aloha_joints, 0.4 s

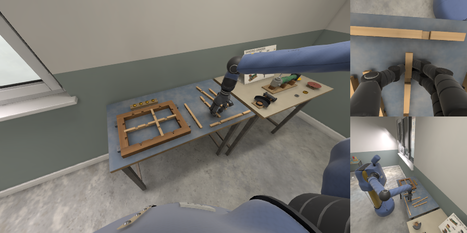R joints 108 53 -122 109 -68 5 36, 712 -369 22, 0 3 -100, -31 95 3, 9, tips 0 -17 175, 15 14 178, -15 15 177. Torso joints 629. Base. Head -5 47. Camera 135 -14 644, 67 -5 -74, -8 -100 0
[1.883, 0.921, -2.132, 1.898, -1.195, 0.089, 0.627, 0.06, 0.000, -0.017, 0.175, 0.015, 0.014, 0.178, -0.015, 0.015, 0.177, 0.629, 0.000, 0.000, 0.000, -0.085, 0.824]

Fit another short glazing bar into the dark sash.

[1.956, 0.909, -2.106, 1.948, -1.250, 0.143, 0.687, 0.00, 0.000, 0.011, 0.161, 0.015, -0.009, 0.167, -0.015, -0.007, 0.167, 0.629, 0.000, 0.000, 0.000, -0.084, 0.824]
